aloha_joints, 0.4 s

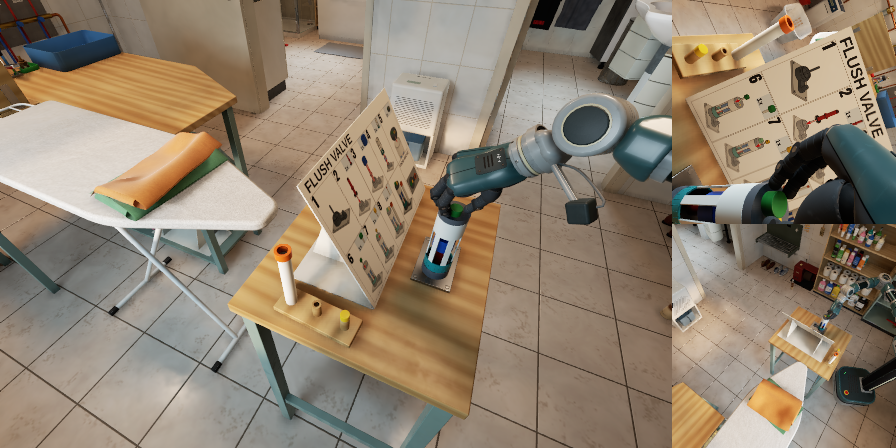R joints 111 71 -108 104 115 -53 -62, 540 -240 202, 36 -8 -93, 16 99 -2, 22, tips 14 27 125, 24 63 125, 6 64 126, -10 43 56, -22 42 51. Torso joints 671. Base. Head -3 45. Camera 134 -9 576, 71 -3 -70, -5 -100 0
[1.932, 1.235, -1.886, 1.819, 1.999, -0.917, -1.087, 0.22, 0.014, 0.027, 0.125, 0.024, 0.063, 0.125, 0.006, 0.064, 0.126, -0.010, 0.043, 0.056, -0.022, 0.042, 0.051, 0.671, 0.000, 0.000, 0.000, -0.050, 0.779]

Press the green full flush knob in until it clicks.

[1.939, 1.234, -1.880, 1.818, 2.001, -0.927, -1.081, 0.36, 0.015, 0.022, 0.125, 0.024, 0.071, 0.125, 0.006, 0.070, 0.125, -0.010, 0.040, 0.062, -0.021, 0.040, 0.056, 0.671, 0.000, 0.000, 0.000, -0.047, 0.780]
